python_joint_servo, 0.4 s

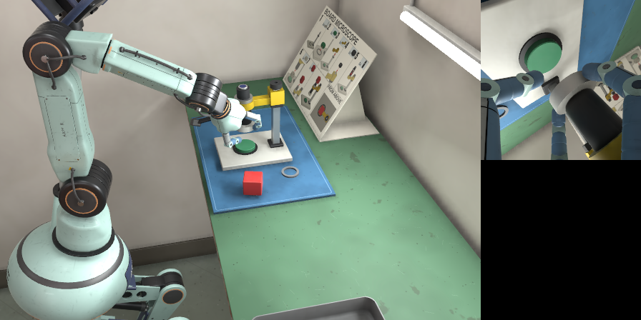R joints 10 -19 123 49 48 -85, 413 71 98, 46 46 -76, 52 55 65, 54, tips 0 -30 144, 35 15 145, -33 16 146. Torso joints 57. Base. Camera 160 -1113 852, 16 80 -58, 97 -22 -3
arm.servo_j([0.180, -0.337, 2.149, 0.863, 0.845, -1.484])
arm.gripper.move(0.054)
arm.move_thumb(0.000, -0.030, 0.144)
arm.move_index(0.035, 0.015, 0.145)
arm.move_middle(-0.033, 0.016, 0.146)
torso.move(0.057)
base.move(0.000, 0.000, 0.000)

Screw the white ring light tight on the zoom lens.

arm.servo_j([0.260, -0.051, 1.815, 0.781, 1.340, -1.968])
arm.gripper.move(0.039)
arm.move_index(0.022, 0.012, 0.143)
arm.move_middle(-0.022, 0.013, 0.143)
